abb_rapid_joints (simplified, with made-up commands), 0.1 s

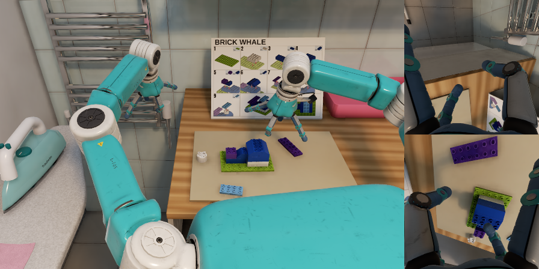R joints 100 42 -64 90 91 -93 -69, 522 -85 116, 22 9 -97, -75 66 -11, 70, tips 0 -47 123, 96 0 108, 0 37 118, -96 0 108. L joints 100 48 -69 55 -95 86 62, 681 280 139, 36 0 -93, 77 56 30, 46, tips 0 30 123, 96 0 108, 0 -30 123, -96 0 109. Torso joints 300. Base. Camera -261 229 667, 81 -10 -58, -13 -99 -1
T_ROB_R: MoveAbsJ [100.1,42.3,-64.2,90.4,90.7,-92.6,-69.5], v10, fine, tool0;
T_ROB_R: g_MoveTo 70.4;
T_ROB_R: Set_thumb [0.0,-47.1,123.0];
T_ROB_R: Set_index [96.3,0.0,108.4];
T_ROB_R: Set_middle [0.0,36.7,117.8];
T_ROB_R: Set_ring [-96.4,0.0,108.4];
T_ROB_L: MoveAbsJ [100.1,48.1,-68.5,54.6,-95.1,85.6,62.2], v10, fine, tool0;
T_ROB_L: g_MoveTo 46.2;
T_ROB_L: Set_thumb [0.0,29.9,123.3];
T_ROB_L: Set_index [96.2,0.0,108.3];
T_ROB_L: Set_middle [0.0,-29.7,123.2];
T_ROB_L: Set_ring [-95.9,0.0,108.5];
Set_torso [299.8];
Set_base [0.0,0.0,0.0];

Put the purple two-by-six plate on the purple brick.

T_ROB_R: MoveAbsJ [98.3,44.8,-64.0,87.4,92.2,-94.4,-59.0], v300, fine, tool0;
T_ROB_R: g_MoveTo 57.8;
T_ROB_R: Set_thumb [0.0,-39.1,120.0];
T_ROB_R: Set_middle [0.0,32.7,112.9];
T_ROB_R: Set_ring [-96.4,0.0,108.7];
T_ROB_L: g_MoveTo 46.0;
T_ROB_L: Set_thumb [0.0,30.0,122.9];
T_ROB_L: Set_index [95.5,0.0,108.9];
T_ROB_L: Set_middle [0.0,-29.8,123.2];
T_ROB_L: Set_ring [-95.8,0.0,108.5];
Set_base [-0.1,0.0,0.0];
